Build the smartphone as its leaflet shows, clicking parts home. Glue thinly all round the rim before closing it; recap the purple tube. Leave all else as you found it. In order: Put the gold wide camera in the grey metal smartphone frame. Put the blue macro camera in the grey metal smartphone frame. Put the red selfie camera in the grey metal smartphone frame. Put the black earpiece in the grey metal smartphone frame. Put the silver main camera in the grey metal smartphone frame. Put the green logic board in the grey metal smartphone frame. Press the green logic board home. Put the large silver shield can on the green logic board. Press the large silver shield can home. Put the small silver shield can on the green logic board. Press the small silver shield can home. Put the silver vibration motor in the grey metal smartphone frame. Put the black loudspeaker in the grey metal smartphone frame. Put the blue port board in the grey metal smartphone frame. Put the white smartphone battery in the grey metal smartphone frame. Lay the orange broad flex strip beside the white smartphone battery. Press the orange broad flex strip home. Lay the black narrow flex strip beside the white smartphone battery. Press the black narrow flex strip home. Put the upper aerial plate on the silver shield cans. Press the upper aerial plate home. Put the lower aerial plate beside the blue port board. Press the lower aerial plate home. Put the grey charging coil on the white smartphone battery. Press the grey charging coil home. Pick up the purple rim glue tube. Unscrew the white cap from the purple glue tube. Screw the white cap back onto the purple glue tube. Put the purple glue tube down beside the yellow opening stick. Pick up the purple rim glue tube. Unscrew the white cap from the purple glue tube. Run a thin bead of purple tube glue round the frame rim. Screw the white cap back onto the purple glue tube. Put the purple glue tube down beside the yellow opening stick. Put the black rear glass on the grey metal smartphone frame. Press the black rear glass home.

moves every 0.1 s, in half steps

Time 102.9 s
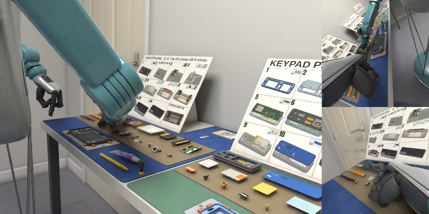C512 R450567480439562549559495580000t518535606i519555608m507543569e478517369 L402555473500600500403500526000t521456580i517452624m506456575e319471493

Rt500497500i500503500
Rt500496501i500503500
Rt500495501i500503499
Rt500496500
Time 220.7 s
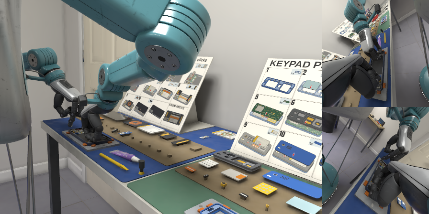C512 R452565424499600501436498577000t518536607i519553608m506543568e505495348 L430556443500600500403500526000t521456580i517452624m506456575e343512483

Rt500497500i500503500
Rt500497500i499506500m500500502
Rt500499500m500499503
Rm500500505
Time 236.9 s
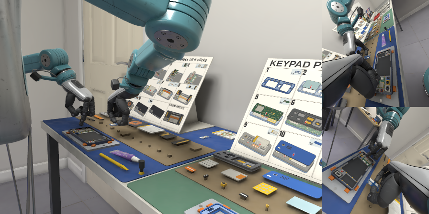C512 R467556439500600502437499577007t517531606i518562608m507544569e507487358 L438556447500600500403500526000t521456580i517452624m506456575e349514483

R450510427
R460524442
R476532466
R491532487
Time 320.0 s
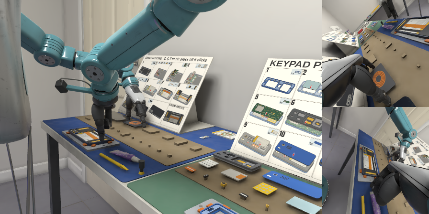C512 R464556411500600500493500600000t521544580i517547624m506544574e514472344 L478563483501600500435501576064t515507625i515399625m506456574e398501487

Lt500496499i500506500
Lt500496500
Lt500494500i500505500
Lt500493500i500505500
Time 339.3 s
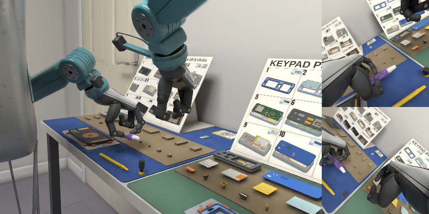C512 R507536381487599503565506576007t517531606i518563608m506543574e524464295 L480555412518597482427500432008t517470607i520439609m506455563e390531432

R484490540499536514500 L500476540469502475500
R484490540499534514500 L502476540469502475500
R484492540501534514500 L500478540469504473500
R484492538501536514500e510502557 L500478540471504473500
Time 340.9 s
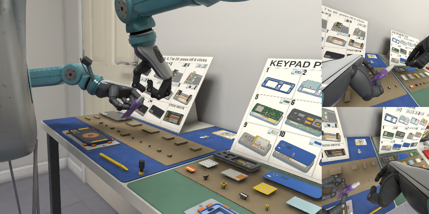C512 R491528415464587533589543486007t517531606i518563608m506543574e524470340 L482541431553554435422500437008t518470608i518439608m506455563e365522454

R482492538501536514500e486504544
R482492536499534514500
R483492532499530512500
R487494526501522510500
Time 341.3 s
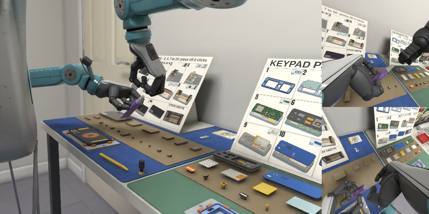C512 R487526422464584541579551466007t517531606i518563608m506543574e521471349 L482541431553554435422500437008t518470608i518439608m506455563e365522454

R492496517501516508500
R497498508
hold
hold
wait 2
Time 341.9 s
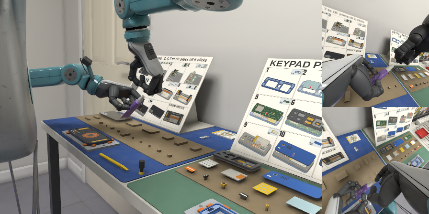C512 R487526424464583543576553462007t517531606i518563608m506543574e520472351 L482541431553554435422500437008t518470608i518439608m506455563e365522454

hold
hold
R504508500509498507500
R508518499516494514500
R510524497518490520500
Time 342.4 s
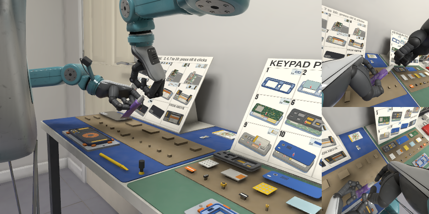C512 R487528424457577548573560468007t517531606i518563608m506543574e521474347 L482541431553554435422500437008t518470608i518439608m506455563e365522454

R508526499518490520500
R502526504514492517500
R497526508509494511500
R491524511
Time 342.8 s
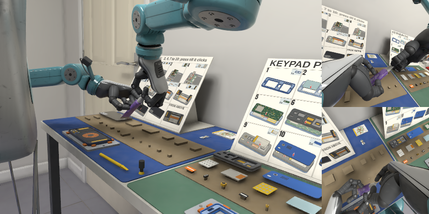C512 R487533425447568551568570478007t517531606i518563608m506543574e522480339 L482541431553554435422500437008t518470608i518439608m506455563e365522454

R487520511502500502500
R491512509
hold
Lt500484490
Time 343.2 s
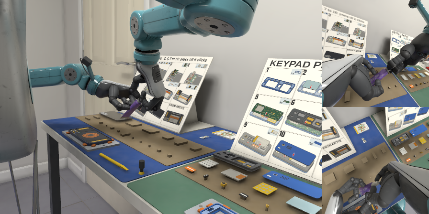C512 R486535427447567552568570478007t517531606i518563608m506543574e521482341 L482541431553554435422500437008t518470608i518439608m506455563e365522454

hold
hold
Rt500505500i500495500
hold
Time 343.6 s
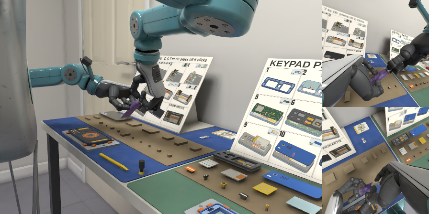C512 R486535427447567552568570478004t517533606i518561608m506543574e521482341 L482541431553554435422500437008t518470608i518439609m506455563e365522454

Ri500495500
Rt500498500i500495500
Ri500495500
Rt501500499i501498499
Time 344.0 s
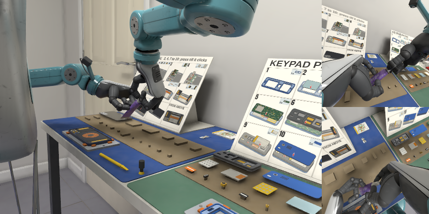C512 R486535427447567552568570478003t517532607i519556608m506543574e521482341 L482541431553554435422500437008t517470608i518439609m506455563e365522454

Rt501509496i501494496m500500497
Rt502515492i502490492
Rt502515492i503488492m500500497
Rt502516492i503486491m500500497
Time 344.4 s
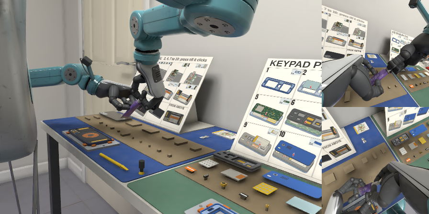C512 R486535427447567552568570478000t518534606i518556608m506543571e521482341 L482541431553554435422500437008t517470608i518439609m506455563e365522454

Rm500500497
Rm500500497
Rm500500497
R500500500502498500500
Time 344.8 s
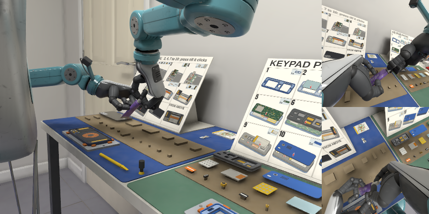C512 R486535427447567552568570478000t518535606i519557608m506543567e521482341 L482541431553554435422500437008t517470608i518439609m506455563e365522454

R500500500511486491500m500500497
R500500500522472480500e506496479
R500500502536456464500i503485490m500500497
R502500502548442455500
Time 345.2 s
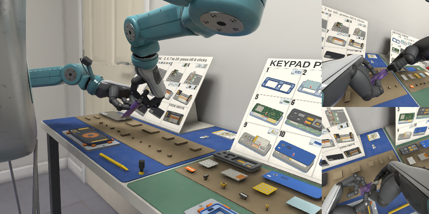C512 R486535427447567552581558509000t519535606i518557608m506543564e523482336 L482541431553554435423500437008t518470608i518439608m506455563e365522454

R502500500551434450500
R502500500553434448500t500515491m500501499e504512439
R500500502553434448500
R500500502553434448500
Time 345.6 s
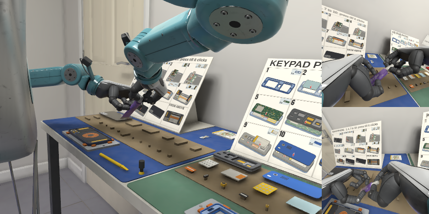C512 R486535427447567551577513563000t519535606i518557608m506544563e524484324 L482541431553554435423500437008t518470608i518439608m506455563e365522454

R500498502553434450500
R500498502555434450500
R498498502555434450500
R498500500553434448500
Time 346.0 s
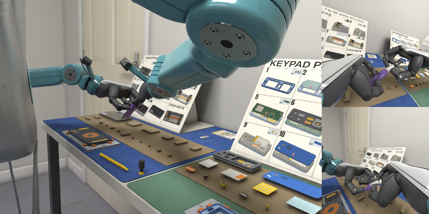C512 R486534427447567552534462586000t519535606i518557608m506544563e521490316 L482541431553554435422500437008t517470608i518439608m506455563e365522454

R498500500553434448500
R498500500553434450500
R498500500551434450500
R498500500551434450500
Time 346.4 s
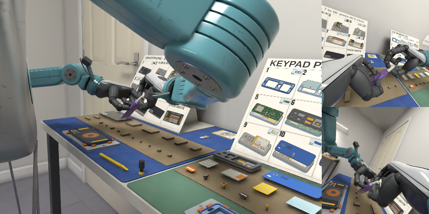C512 R486534427447567552475430567000t519535606i518557608m506544563e516499319 L482541431553554435422500437008t517470608i518439608m506455563e365522454

R498498498553432450500
R496498498553432448500
R496498500551432448500
R498498500551434448500
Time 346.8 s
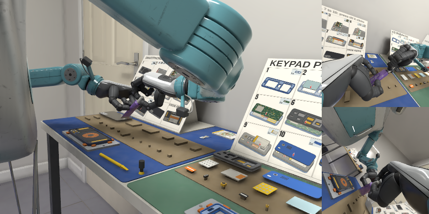C512 R486534427447567552428432514000t519535606i518557608m506544563e515499334 L482541431553554435422500437008t517470608i518439608m506455563e365522454

R498500500551434448500
R498500498551432448500
R498500498551432446500
R498500498549436449500
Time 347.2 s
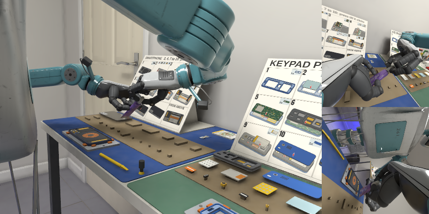C512 R485534427446567552417468455000t518535606i518557608m506544563e513492349 L482542431553554435422500437008t517470608i518439608m506455563e365522454

R498500498540446458500
R500500500529460469500
R500500500516478482500
hold
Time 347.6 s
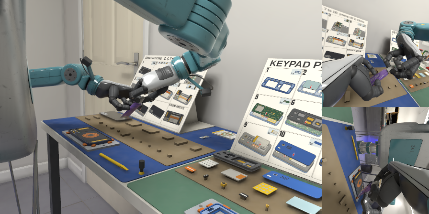C512 R485534427446567551427493432000t518535606i518557608m506544563e513487354 L482541431553554435422500437008t517470608i518439608m506455563e365522454

hold
Rt500511494i503488492
Rt500504498i501496498
Rt500499500i500501500
Rt500498500
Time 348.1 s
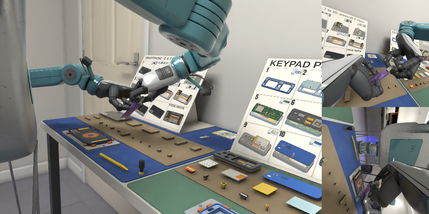C512 R485534426446567551427493433001t518534606i518557608m506544563e513487354 L482541431553554435422500437008t517470608i518439608m506455563e365522454

Rt500497500i500502500
Rt500497501i499503500
Rt500496500i499504500
Rt500498500i499505500m500499503
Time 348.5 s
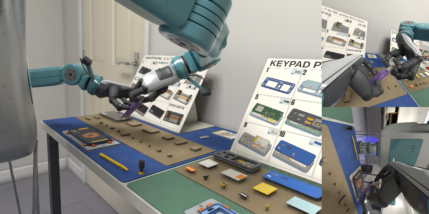C512 R485534426446567551426493433007t518530607i518561608m506544563e513487354 L482541431553554435422500437008t517470608i518439608m506455563e365522454

Rt500500499m500500506
Rt500501500i500501499m500500507
Rm500500506 Lt500484489i503516491
Rm500500505
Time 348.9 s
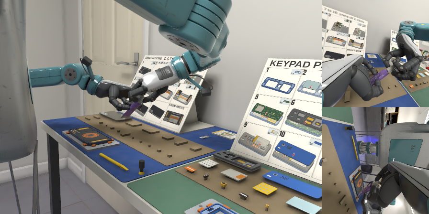C512 R485534427446567551426493433008t518531606i518563608m506544571e513487354 L482541431553554435422500437008t517470608i519439609m506455563e365522454

R500500500498502502500t499500500m500499503
R500500500491514511500m500500502
R500500500478528522500m500500502
R500500500465544534500 Lt500487493
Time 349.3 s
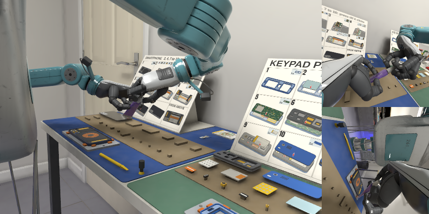C512 R485534427446567551420478445007t517531606i518563608m506543574e513489353 L482541431553554435422500437006t517467605i519438610m506455563e365522454

R500500502454556545500
R502500500451564549500
R502500500449566552500
R500500500449566552500
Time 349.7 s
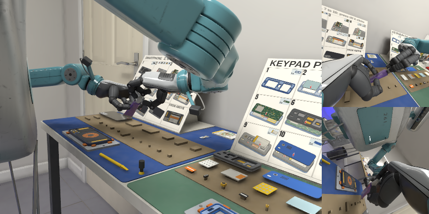C512 R485534427447567551421438499007t517531606i518563608m506543574e514496343 L482541431553554435422500437006t516468605i519438610m506455563e365522454

R500500500451564551500 Lt501488494i502518488
R502500500451564549500
R502500500449564550500
R500500500449566552500
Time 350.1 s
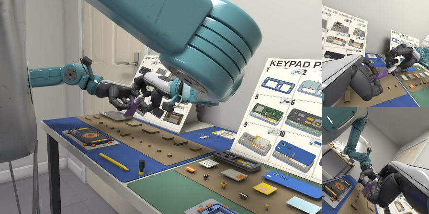C512 R486534427446567551459427554007t517531606i518563608m506543574e515501326 L482541431553554435422500437006t517468606i521438610m506455563e365522454

R500500500451566551500
R500502498451566549500
R500500500451564549500
R500500500451564549500
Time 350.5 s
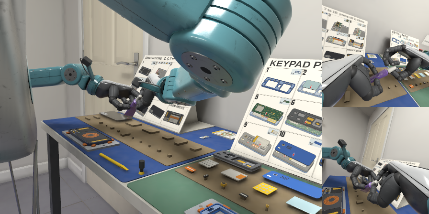C512 R486534427446567551516448584007t517531606i518563608m506543574e518497315 L482541431553554435422500437006t517468606i521438610m506455563e365522454

R502500500449566550500
R504502498449566550500
R502502498449566550500
R500504498447564550500
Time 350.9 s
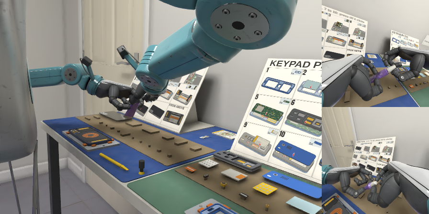C512 R486534427446566552566495575007t517531606i518563608m506543574e523486318 L482541431553554435422500437006t517468606i521438610m506455563e365522454

R500502498447564550500
R500502500447564548500t501500500 Lt501488494i500518487
R500500500449564548500
R500498500449564550500e498480561
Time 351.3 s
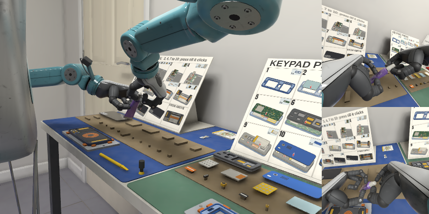C512 R485535426446567552584544531008t517530606i518563608m506543574e524481329 L482541431553554435423500437006t518468606i522438610m506455563e365522454

R500498502451562547500
R502498504458552539500t501501500
R503498506469538529500
R503498506484520516500
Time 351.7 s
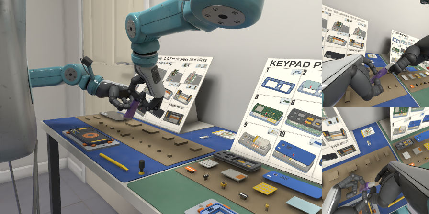C512 R485535426446567551573567488008t517530607i518563608m506543574e523479338 L482542432553554435423500437006t518468606i521438610m506455563e365522454

hold
Lt501488495i500518487
Rt502502499
hold
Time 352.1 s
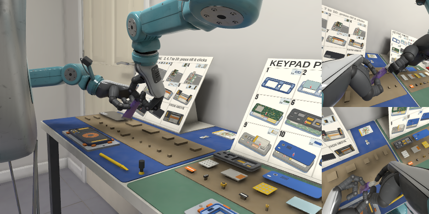C512 R485535426447567551572568487007t518531606i518563608m506543574e523479339 L482541431553554435423500437006t518468606i519438610m506455563e365522454

Rt500500499i500495500
hold
Rt500499500i501495500
Ri501495500
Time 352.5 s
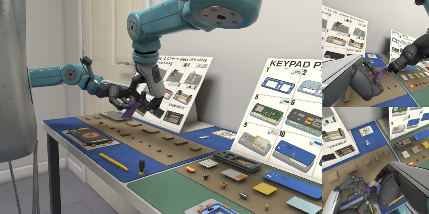C512 R485535426447567551572568487005t517530606i518558608m506543574e523479339 L482541431553554435422500437006t518468606i519438610m506455563e365522454

Ri500495500
Ri500495500
Ri500497500
Rt500502500i500499499m500500499
Rt501505499i501498498m500500497
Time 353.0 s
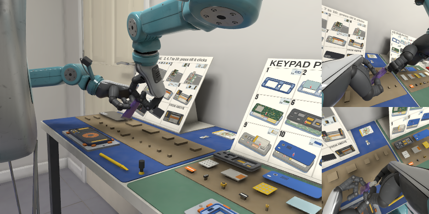C512 R485535426447567551572568487003t517530606i519553608m506543574e523479339 L482541431553554435422500437006t518468606i519438610m506455563e365522454

Rt501506498i501497497
Rm500500497
Rt501506497i501494497m500500497 Lt500489496i503518486
Rm500500497
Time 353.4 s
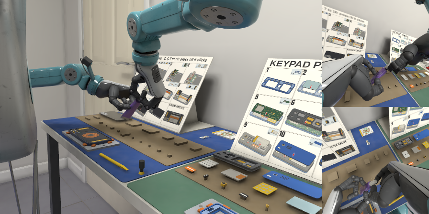C512 R485535426447567551572568487000t518534607i519554607m507544570e523479339 L482542431553554435423500437006t518468606i519438610m506455563e365522454

Rm500500497
Rm500500497
Rm500500497
hold
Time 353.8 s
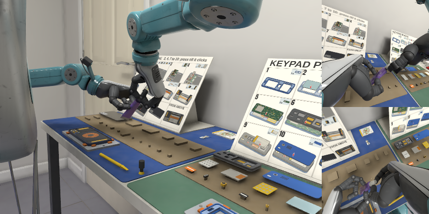C512 R485535426447567551573568487000t518534607i519553608m507544567e523479339 L482542431553554435423500437006t518468606i519439609m506455563e365522454

Rt500504498i500495498m500500498
Rt500501499i500498499m500500501
Rt500499500i500501500
Ri500502500
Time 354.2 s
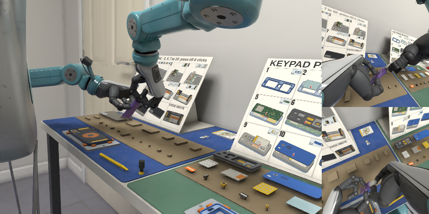C512 R485535426447567551573568487000t517533607i519553608m507543566e523479339 L482542431553554435423500437007t518468606i519439609m506455563e365522454

Rt501497500i500503500
Rt501497500i500503500
Rt501495500i500507500m500500501
Ri499507500m500500504
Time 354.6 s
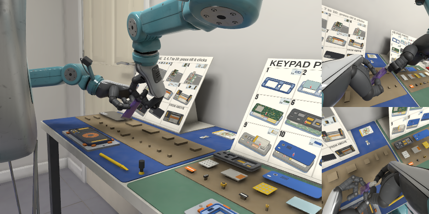C512 R486535426447567551573568487006t517530607i519557608m507544567e523479339 L482541431553554435423500437007t518469606i519439609m506455563e365522454

R500500500t501497499m500500506
hold
Rm500500503
Rt500501500m500500502
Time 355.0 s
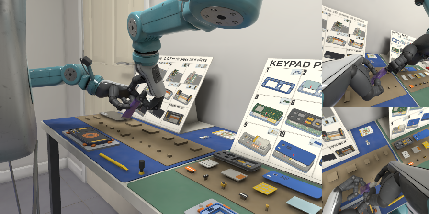C512 R486535426447567551572568487011t518527606i518563608m507543573e523479339 L482541431553554435422500437007t518469606i519439609m506455563e365522454

Rt500502500
R502500502
R502498504
R502498504
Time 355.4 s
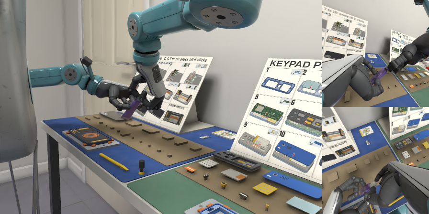C512 R486535427446567551572568487010t518528606i518563608m507543574e523479339 L482541431553554435423500437007t518469606i519439609m506455563e365522454

Rt500501500
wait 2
Ri500495500
hold
Ri500495500 Lt500489496i503518485
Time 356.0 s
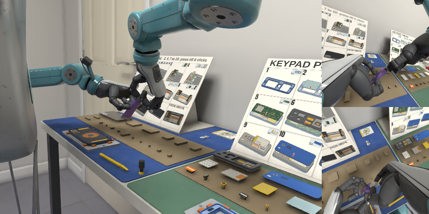C512 R486534427447567551573568487007t517529607i518559608m507543574e523479340 L482541431553554435423500437007t518469606i519439609m506455563e365522454

Rt500499500i500495500
Ri500495500
Ri500495500
Rt500501500i500500499
